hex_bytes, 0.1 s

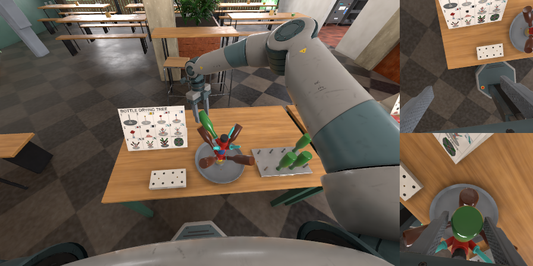R 14 510 539, 12 99 -12, 65 1 76, 68. L -384 95 288, 0 100 0, 100 0 7, 128. Base. Camera 818, 0 77 64, 100 0 0

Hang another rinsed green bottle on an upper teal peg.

7FE80176380080080078F800800800800800800000800800800
